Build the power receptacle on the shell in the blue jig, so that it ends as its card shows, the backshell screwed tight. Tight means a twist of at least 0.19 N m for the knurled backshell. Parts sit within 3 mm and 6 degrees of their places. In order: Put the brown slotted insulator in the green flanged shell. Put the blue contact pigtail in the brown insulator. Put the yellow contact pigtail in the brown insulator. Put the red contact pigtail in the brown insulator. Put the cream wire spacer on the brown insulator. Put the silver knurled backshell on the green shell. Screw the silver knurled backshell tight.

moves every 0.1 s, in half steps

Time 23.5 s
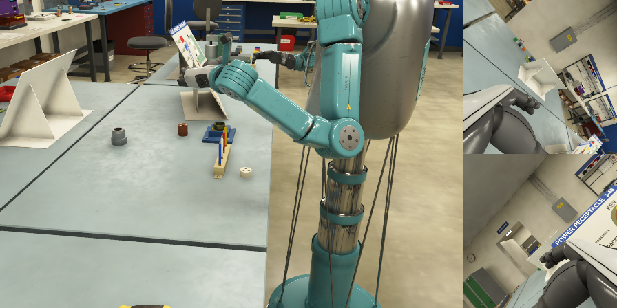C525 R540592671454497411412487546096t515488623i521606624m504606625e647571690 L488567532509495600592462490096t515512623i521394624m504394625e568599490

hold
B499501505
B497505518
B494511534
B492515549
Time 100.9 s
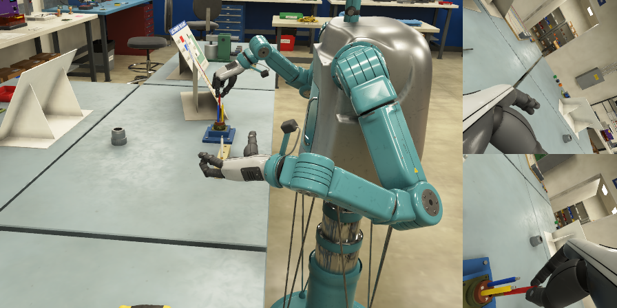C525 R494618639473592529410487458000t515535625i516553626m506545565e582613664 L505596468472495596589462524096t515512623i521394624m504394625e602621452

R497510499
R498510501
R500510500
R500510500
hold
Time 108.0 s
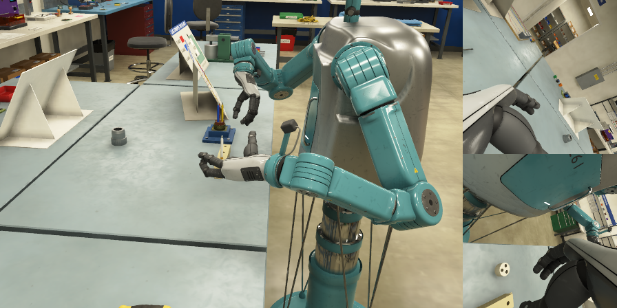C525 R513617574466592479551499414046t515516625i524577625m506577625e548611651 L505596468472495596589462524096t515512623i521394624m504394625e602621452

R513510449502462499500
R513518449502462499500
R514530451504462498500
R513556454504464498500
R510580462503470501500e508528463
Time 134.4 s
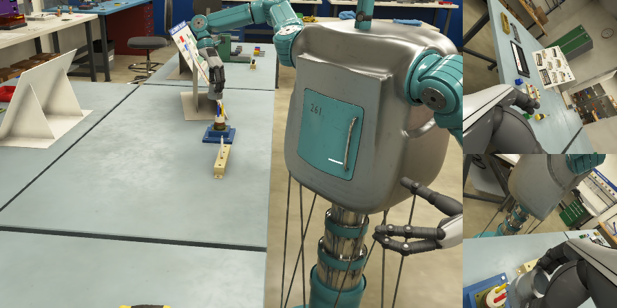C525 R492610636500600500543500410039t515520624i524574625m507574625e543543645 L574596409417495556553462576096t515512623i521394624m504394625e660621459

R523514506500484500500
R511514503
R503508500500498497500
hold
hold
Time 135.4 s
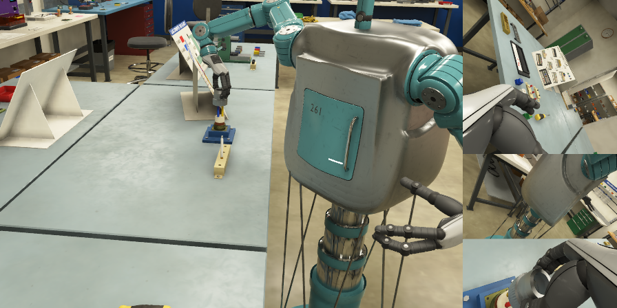C525 R495617637501600500549499413039t515520624i524574625m507574625e543544645 L574596409417495556553462576096t515512623i521394624m504394625e660621459

R500548500
R501550501
R501552501
R500550500
R499544499
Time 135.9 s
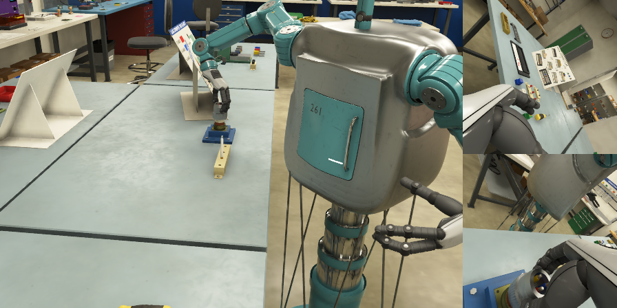C525 R495630637501600500549499413039t515520624i524574625m507574625e540549645 L574596409417495556553462575096t515512623i521394624m504394625e660621459

R500536500
R500528500
R500520500
R500514500
R500512500
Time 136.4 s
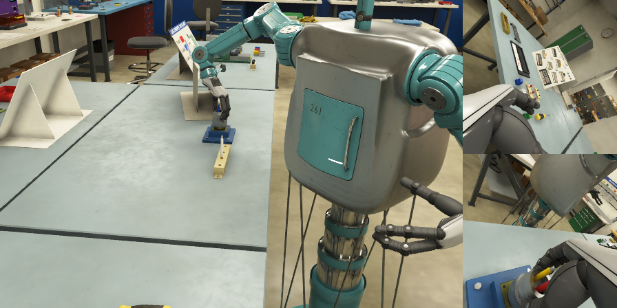C525 R495637637501600500549500413039t515520624i524574625m507574625e537552645 L574596409417495556553462576096t515512623i521394624m504394625e660621459

hold
hold
hold
R500500500500520500500
R500500500500542500500
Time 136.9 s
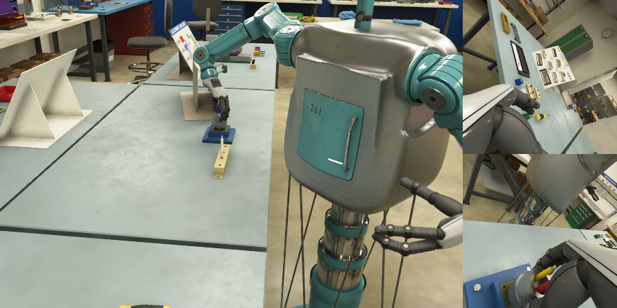C525 R495637637501600500541499409039t515520624i524574625m507574625e537552646 L574596409417495556553462575096t515512623i521394624m504394625e660621459

R500500500501566501500
R501500501501584501500
R501500501500594500500e572482498
R500500500499598501500
R500500500499598501500
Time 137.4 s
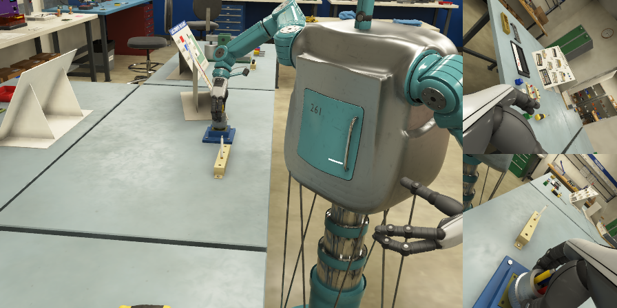C525 R495637637500600500465500406039t515520624i524574625m507574625e553549646 L574596409417495556553462576096t515512623i521394624m504394625e660621459

R501500501500598500500e565468486
R501500501500596500500
R500500503501596501500
R501502501501596501500e531460483
R500500503500590500500
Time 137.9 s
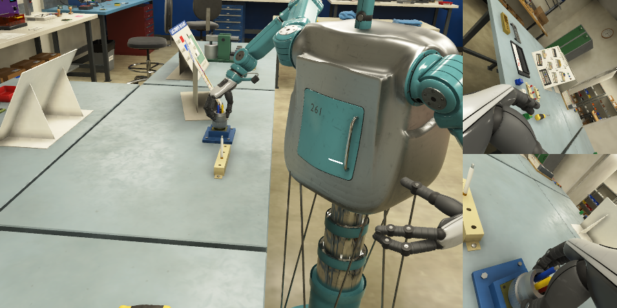C525 R495637637500600500406500466039t515520624i524574625m507574625e566540642 L575596409417495556553462576096t515512623i521394624m504394625e660621459

R499500501500558500500
hold
hold
hold
hold
Rt501509499i499495499m500495499
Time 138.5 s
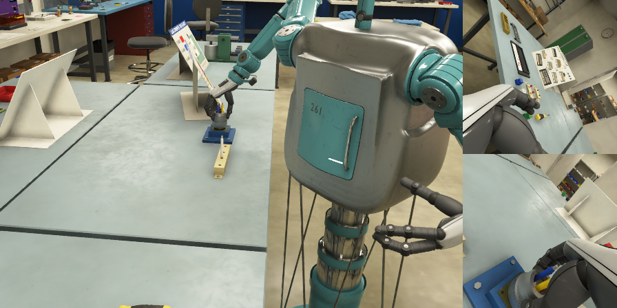C525 R495637637500600500401500483039t515520624i524574625m507574625e564535641 L574596409417495556553462575096t515512623i521394624m504394625e660621459

R500500500500496500500t499500500i500500501m500499500e514512500
R501502501500476500500t500499500i500501500m500501500e523530503
R501502501500452500500t500499500i500502500m500502500e524544507
R500500500500422500500t500499500i500502500m500502500
R499500499500400500500t500498500i500503500m500503500e492572520
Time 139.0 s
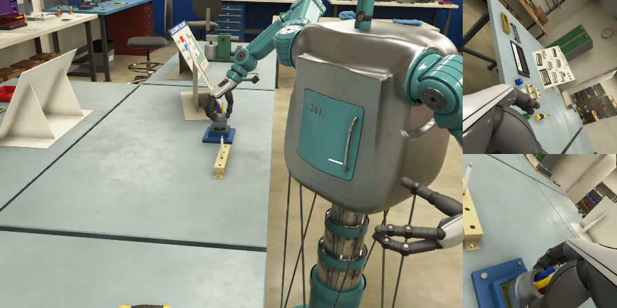C525 R495637637500600500412500452044t515517625i524576626m507576625e569544642 L574596409417495556553462575096t515512623i521394624m504394625e660621459

R500500500500390500500t500497500
R499500499499388499500t500498500e431546522
R497500500500388500500
R499500499500386500500
R500500500501386499500i499500500
